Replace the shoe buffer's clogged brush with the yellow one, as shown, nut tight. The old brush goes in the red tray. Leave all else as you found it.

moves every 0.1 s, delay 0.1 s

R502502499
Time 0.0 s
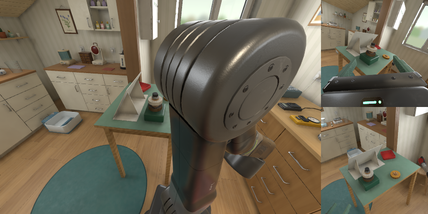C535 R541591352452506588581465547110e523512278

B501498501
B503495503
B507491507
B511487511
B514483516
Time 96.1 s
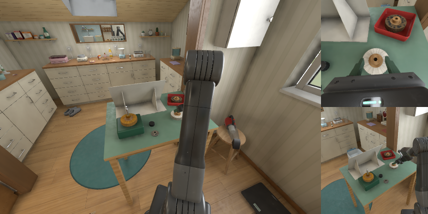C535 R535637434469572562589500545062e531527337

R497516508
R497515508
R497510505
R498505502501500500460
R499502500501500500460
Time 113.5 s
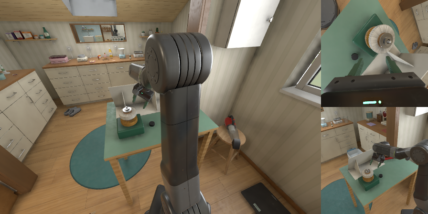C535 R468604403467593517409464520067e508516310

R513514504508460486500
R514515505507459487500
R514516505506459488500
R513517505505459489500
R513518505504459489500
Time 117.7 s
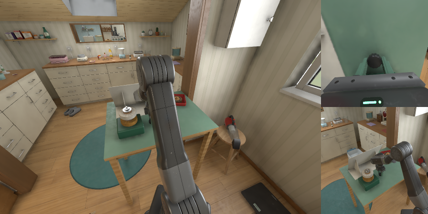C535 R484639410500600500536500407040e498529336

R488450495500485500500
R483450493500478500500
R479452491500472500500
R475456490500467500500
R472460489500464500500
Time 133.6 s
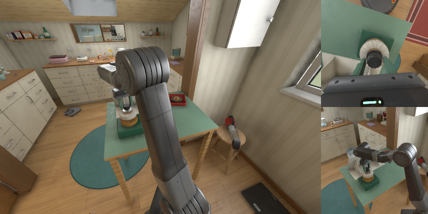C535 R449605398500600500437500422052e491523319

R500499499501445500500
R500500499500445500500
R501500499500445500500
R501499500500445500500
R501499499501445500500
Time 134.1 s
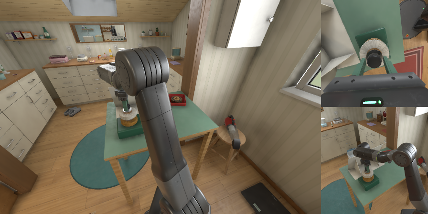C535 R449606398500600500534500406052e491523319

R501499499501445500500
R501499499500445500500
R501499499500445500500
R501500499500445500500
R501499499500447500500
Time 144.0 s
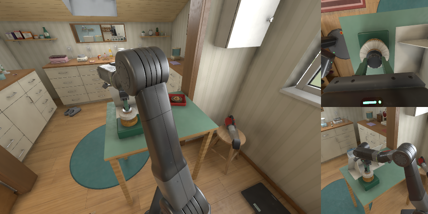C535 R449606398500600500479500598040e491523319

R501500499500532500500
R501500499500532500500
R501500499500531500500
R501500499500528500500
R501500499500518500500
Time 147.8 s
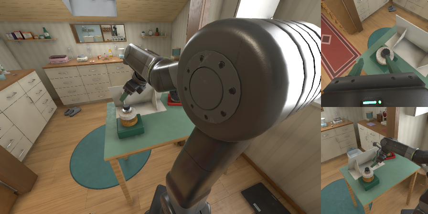C535 R458575379440577524536500593066e522512279

hold
hold
hold
hold
hold
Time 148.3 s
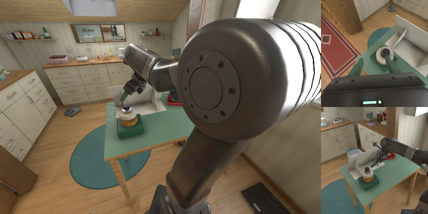C535 R458575379440577524536500593066e522512279

done
